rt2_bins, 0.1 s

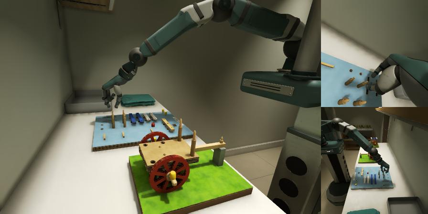R 356 676 109, 0 -1 -100, 42 91 -1, 8, tips 15 30 125, 15 63 125, 6 44 74. Base. Camera -350 731 326, 88 -36 -30, -36 -93 5

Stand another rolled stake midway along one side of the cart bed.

0 128 128 126 128 128 128 233 128 128 128 128 128 128 128 128 128 128 128 128
